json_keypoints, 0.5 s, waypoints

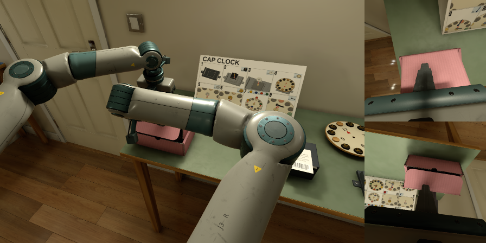R 658 -3 154, 62 1 -78, -3 100 -1, 0. L 752 43 117, 14 1 -99, 4 -100 0, 0. Base. Camera 166 -305 644, 69 31 -65, 37 -93 -4
{"right": {"points": [583.1, -4.8, 247.8, 658.4, -13.2, 154.2, 657.7, 6.8, 154.1]}, "left": {"points": [735.5, 42.1, 236.3, 752.8, 33.2, 117.4, 752.1, 53.2, 117.5]}, "base": [0.0, 0.0, 0.000]}

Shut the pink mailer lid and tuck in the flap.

{"right": {"points": [559.1, 10.5, 178.1, 658.0, 4.2, 109.6, 657.2, 24.3, 109.6]}, "left": {"points": [735.5, 42.4, 233.8, 752.9, 33.3, 115.0, 752.2, 53.3, 115.0]}, "base": [0.0, 0.0, -0.001]}
